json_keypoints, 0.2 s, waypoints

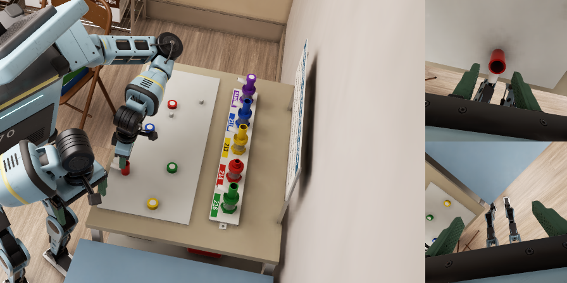R 495 -62 426, 0 0 -100, 0 -100 0, 110. L 252 277 85, -8 -1 -100, 56 -83 -3, 52. Base. Camera 1117 -453 1534, -38 53 -76, 73 68 11
{"right": {"points": [494.9, -62.0, 546.0, 494.9, 3.1, 426.0, 495.0, -126.9, 425.9]}, "left": {"points": [261.4, 278.9, 204.1, 272.2, 247.7, 83.3, 231.7, 307.1, 85.7]}, "base": [0.0, 0.0, 0.000]}

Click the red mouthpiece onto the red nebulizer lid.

{"right": {"points": [494.9, -62.1, 545.8, 494.9, 3.0, 425.9, 494.9, -127.0, 425.8]}, "left": {"points": [255.3, 278.6, 181.5, 273.4, 247.9, 61.4, 233.3, 307.7, 61.7]}, "base": [-0.2, 0.1, 0.000]}
